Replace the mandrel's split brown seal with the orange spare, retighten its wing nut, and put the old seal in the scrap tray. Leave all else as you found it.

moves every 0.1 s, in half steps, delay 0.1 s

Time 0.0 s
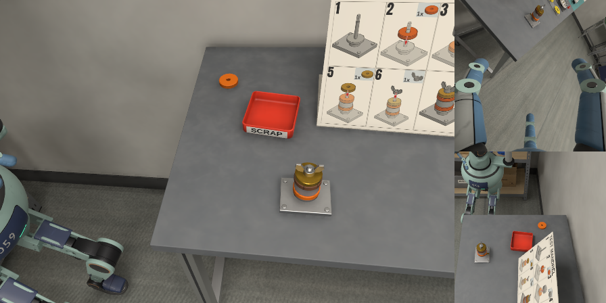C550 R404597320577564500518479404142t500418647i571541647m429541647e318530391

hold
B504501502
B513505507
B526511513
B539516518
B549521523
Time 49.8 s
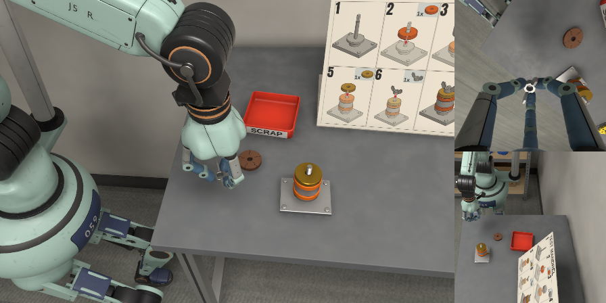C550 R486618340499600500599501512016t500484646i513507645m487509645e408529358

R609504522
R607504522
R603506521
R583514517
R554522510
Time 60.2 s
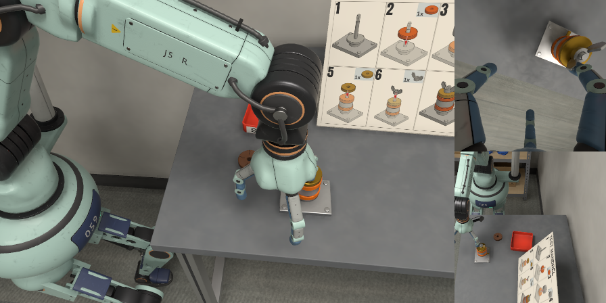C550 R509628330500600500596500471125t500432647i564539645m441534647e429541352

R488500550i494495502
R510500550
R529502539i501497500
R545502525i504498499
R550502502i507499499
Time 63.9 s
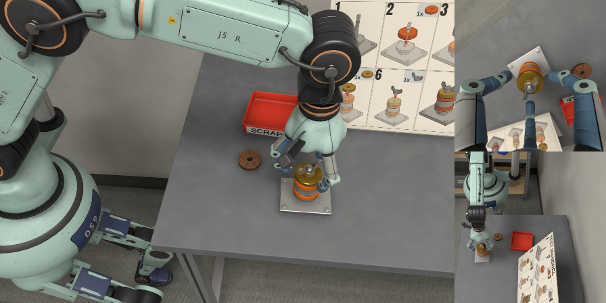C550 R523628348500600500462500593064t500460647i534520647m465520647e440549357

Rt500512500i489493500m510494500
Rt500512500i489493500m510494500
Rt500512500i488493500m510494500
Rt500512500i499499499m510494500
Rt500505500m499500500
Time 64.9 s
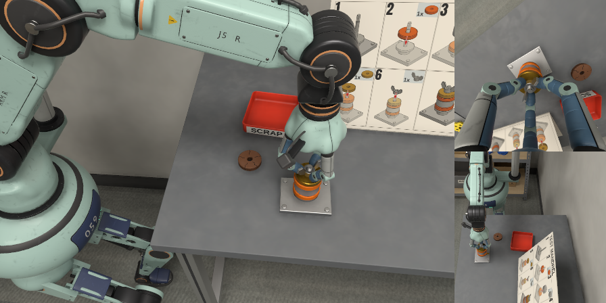C550 R523628348500600500462500593017t500483646i514508645m485509646e440549357

Rt500510496i490494495m509494495
Rt500510495i489493494m510493494
R502500500500502500500t500511495i488492494m511492494
R502500500500516500500t500512494i487492493m512492493
R500500500500534500500i486491492m513491493
R500500500500564500500t500513493i484491491m513490492
R500500500500588500500t500514493i483491490m513489491
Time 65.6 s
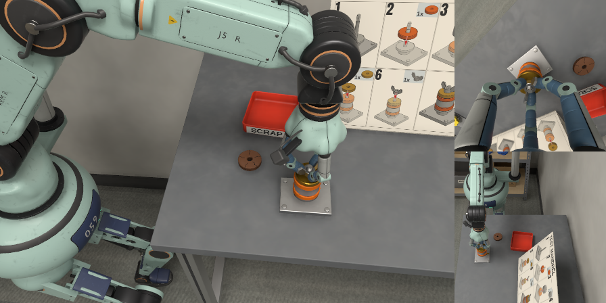C550 R523628348500600500481500598015t500484646i513507645m487510645e440549357

R500500500500598500500t500515493i482491490m514488491
R500500500500602500500
R500500500500602500500
R500500500500604500500t500515492i482490489m514487490
R500500498500604500500
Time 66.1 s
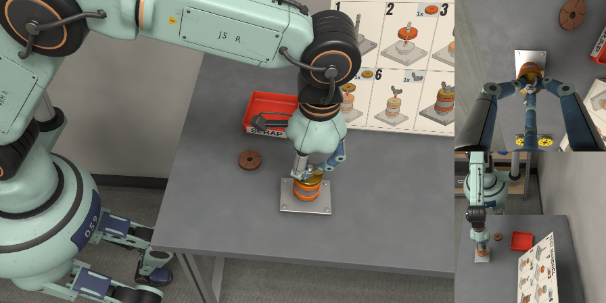C550 R523628348500600500567500575015t500485646i513507645m487509645e440549357

R500500498500600498500
R500500498500582498500
R500500500500562500500
R500500500500554500500
R500500498500550500500t500514493m513486491
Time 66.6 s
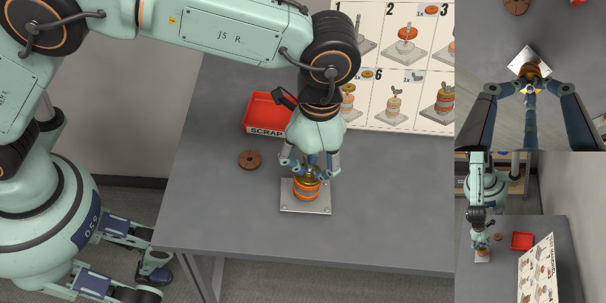C550 R523629348500600500600500507015t500485646i513507645m487509645e440549357

R500500498500550500500
R500500498500550500500
R498500500500552500500
R498500500500552500500m512485491
R498500500500552500500
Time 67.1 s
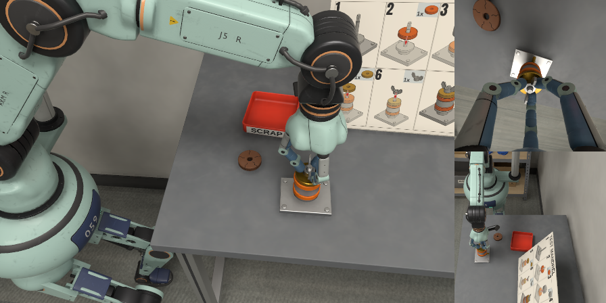C550 R523629348500600500592500460015t500485646i513507645m487510645e440549357

R498498500500550500500
R498498500500550500500m512484491
R498500500500550498500
R498500500500552498500m511483490
R498500500500554500500i480492488
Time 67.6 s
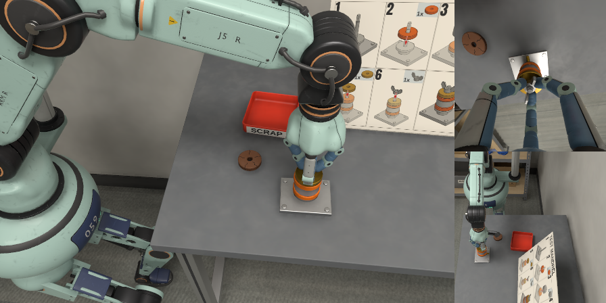C550 R523629347500600500564500423015t500484646i514506645m488510645e440549357

R500500500500552500500m510482490
R498500500500550500500
R498500502500538500500i480493488m509481490
R500500502500524500500
R500498502500518500500
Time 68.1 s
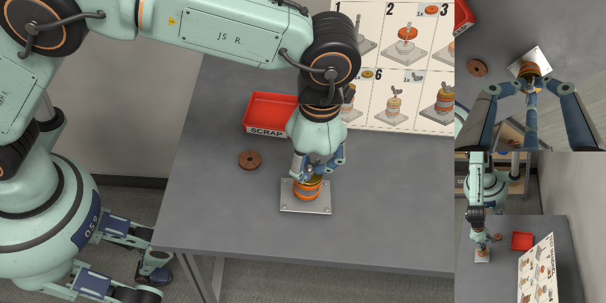C550 R523629347500600500530500405015t500484646i514505645m488510645e440549357

R498498502498518500500i480494489m508480491
R498500502498518500500
R498500502500518500500t501515492i479495489m507479490
R500500502500518500500
R500500502500518500500
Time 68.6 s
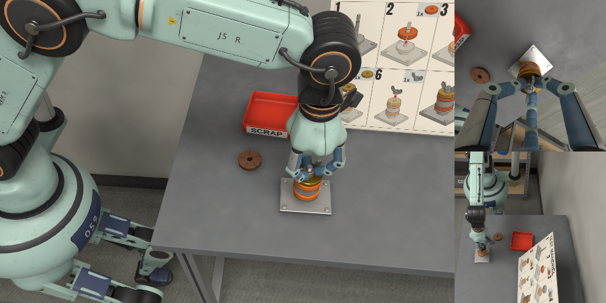C550 R523629347500600500514500401015t500484646i514505645m488510645e440549357

R498498502500518500500
R498498502500518500500
R498498502500518500500
R498498502500520500500
R498498502500518500500
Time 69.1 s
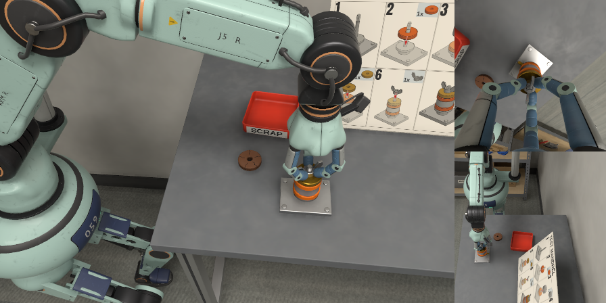C550 R523629347500600500497500400015t500484646i514506645m488510645e440549357

R498498502500518500500
R500500500500498500500t501515492i479496488
hold
hold
hold
